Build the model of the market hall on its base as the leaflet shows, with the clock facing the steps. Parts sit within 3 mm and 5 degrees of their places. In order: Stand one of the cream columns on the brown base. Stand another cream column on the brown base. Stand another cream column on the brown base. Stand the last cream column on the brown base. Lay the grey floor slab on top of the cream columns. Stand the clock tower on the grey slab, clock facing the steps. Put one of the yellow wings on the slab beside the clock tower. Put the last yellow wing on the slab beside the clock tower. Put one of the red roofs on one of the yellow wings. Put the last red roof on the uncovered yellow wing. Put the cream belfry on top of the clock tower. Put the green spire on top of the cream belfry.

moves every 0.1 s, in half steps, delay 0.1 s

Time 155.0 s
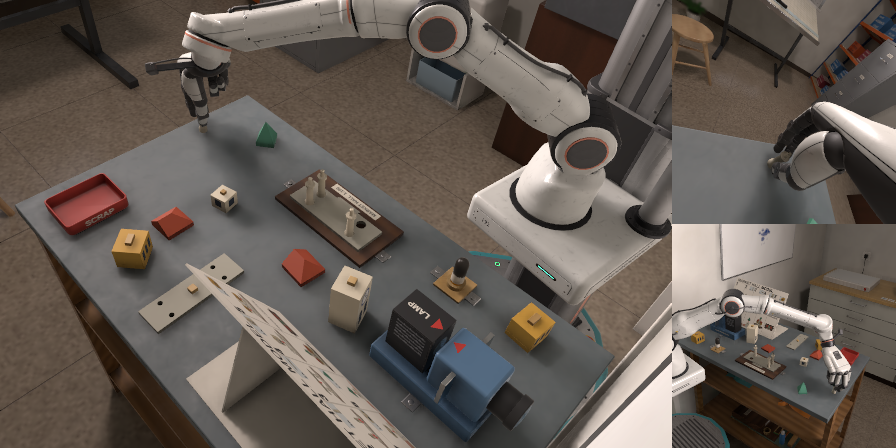C547 R434699519501600500465500594015t521548677i534584678m509585677r486558593l470555584e550613472

Rt500504500i500495500m500496500
Rt500504500i500495500m500496500
Rt500499500i500495500m499500500
Rt500503499i499499499m499499499
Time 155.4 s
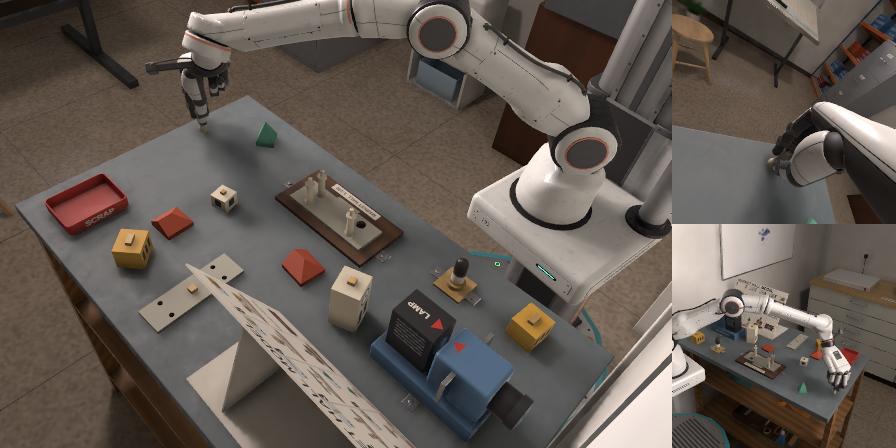C547 R434699519501600500465500594006t522552677i534578678m509581678r486558593l470555584e550613472

Rt501509497i499498498m500497498r500500498l500500498
Rt501512496i499496498m500495498r500500496l501500496
R504494501r500500496l501501496
R504474499t500508497r500500496l501501496
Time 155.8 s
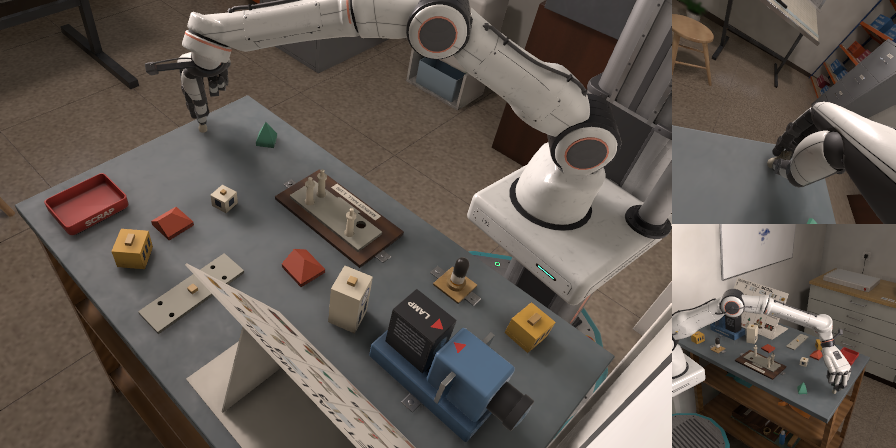C547 R434699519501600500465500594003t522554676i534577678m509580677r486557591l470555582e550613472

R504448499t500508498r500500496l501501496
R505420495i498495498m500494498r500501496
R512408490i499496499m500495498r499501496l500501497
R533416474r499501496l500501497
